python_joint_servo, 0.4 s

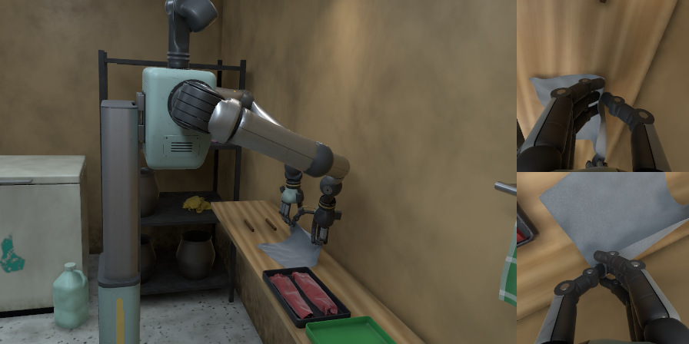R joints 68 6 -89 58 -64 -9 64, 586 50 93, 4 26 -96, 29 92 26, 0, tips 0 -5 144, 23 -4 144, 0 10 149, -23 0 144. L joints 87 36 -122 84 -54 -1 -36, 564 264 90, 5 -1 -100, 99 9 5, 0, tips 0 6 143, 23 -6 144, 0 -11 147, -23 -7 145. Torso joints 931. Base. Camera -122 -1311 691, 31 92 -23, 95 -30 6
right.servo_j([1.193, 0.111, -1.550, 1.019, -1.112, -0.158, 1.112])
right.gripper.move(0.000)
right.move_thumb(0.000, -0.005, 0.144)
right.move_index(0.023, -0.004, 0.144)
right.move_middle(0.000, 0.010, 0.149)
right.move_ring(-0.023, 0.000, 0.144)
left.servo_j([1.526, 0.624, -2.135, 1.458, -0.941, -0.010, -0.626])
left.gripper.move(0.000)
left.move_thumb(0.000, 0.006, 0.143)
left.move_index(0.023, -0.006, 0.144)
left.move_middle(0.000, -0.011, 0.147)
left.move_ring(-0.023, -0.007, 0.145)
torso.move(0.931)
base.move(0.000, 0.000, 0.000)

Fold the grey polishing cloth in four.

right.servo_j([1.154, 0.126, -1.464, 1.005, -1.138, -0.175, 1.310])
right.move_thumb(0.000, 0.002, 0.141)
right.move_index(0.023, -0.003, 0.144)
right.move_middle(0.000, -0.002, 0.145)
right.move_ring(-0.023, 0.000, 0.145)
left.servo_j([1.529, 0.620, -2.131, 1.462, -0.962, -0.003, -0.605])
left.move_thumb(0.000, 0.002, 0.141)
left.move_middle(0.000, -0.004, 0.145)
left.move_ring(-0.023, -0.006, 0.144)
